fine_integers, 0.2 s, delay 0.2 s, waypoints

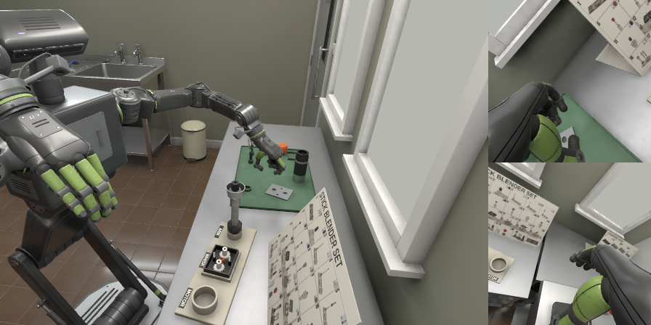R 392 -243 443, 0 0 -100, 100 0 0, 96, tips 15 -12 123, 21 106 124, 4 106 125, -13 107 122, -28 104 102. L 516 373 159, 0 -1 -100, -100 5 0, 25, tips 17 -19 107, 16 -74 107, 6 -44 74, -10 -40 66, -22 -39 60. Base. Camera 757 -478 721, -32 80 -51, 92 39 3
39207,-24301,44322,-22199,-22202,13,9600,1495,-1202,12307,2112,10564,12424,395,10632,12533,-1255,10667,12163,-2815,10435,10223,51551,37261,15939,21595,-22680,126,2483,1668,-1942,10674,1643,-7448,10747,612,-4402,7425,-998,-4017,6590,-2174,-3862,5968,0,0,0

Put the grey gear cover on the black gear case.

39173,-24344,44319,-22203,-22206,1,9600,1492,-1200,12307,2113,10562,12425,393,10631,12533,-1256,10666,12164,-2816,10434,10224,53375,44554,9375,21632,-22704,120,2475,1648,-1887,10630,1637,-7495,10713,613,-4411,7425,-1001,-4025,6538,-2135,-3957,5885,0,30,-1
